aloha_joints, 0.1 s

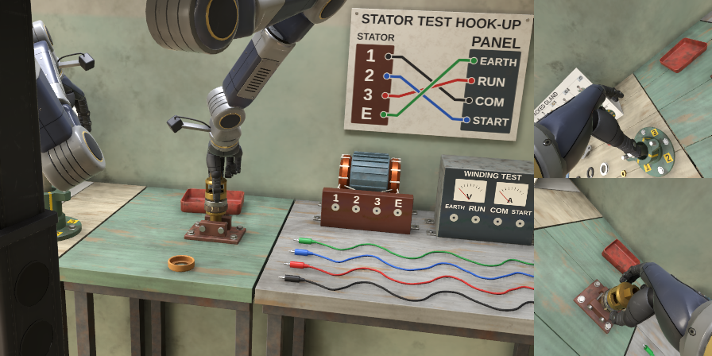R joints 12 95 -140 91 28 -28 104, 497 -25 107, 1 0 -100, 87 49 1, 61, tips 15 9 124, 23 85 126, 6 85 126, -10 40 66, -22 39 60. L joints -57 30 87 129 -14 -94 -33, 397 283 221, 0 0 -100, -98 -22 0, 96, tips 15 12 123, 24 -105 124, 6 -106 125, -10 -40 66, -21 -39 59. Torso joints 686. Base. Camera -718 -680 548, 88 39 -28, 41 -91 3
[-0.987, 0.526, 1.520, 2.247, -0.246, -1.637, -0.568, 1.00, 0.015, 0.012, 0.123, 0.024, -0.105, 0.124, 0.006, -0.106, 0.125, -0.010, -0.040, 0.066, -0.021, -0.039, 0.059, 0.205, 1.650, -2.451, 1.588, 0.483, -0.486, 1.816, 0.64, 0.015, 0.009, 0.124, 0.023, 0.085, 0.126, 0.006, 0.085, 0.126, -0.010, 0.040, 0.066, -0.022, 0.039, 0.060, 0.686, 0.000, 0.000, 0.000]

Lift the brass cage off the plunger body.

[-0.982, 0.528, 1.515, 2.247, -0.248, -1.639, -0.569, 1.00, 0.015, 0.012, 0.123, 0.023, -0.106, 0.124, 0.006, -0.106, 0.125, -0.010, -0.041, 0.066, -0.021, -0.039, 0.059, 0.213, 1.489, -2.230, 1.589, 0.629, -0.956, 1.882, 0.64, 0.015, 0.009, 0.124, 0.023, 0.085, 0.126, 0.006, 0.085, 0.126, -0.010, 0.040, 0.066, -0.021, 0.039, 0.060, 0.686, 0.000, 0.000, 0.000]
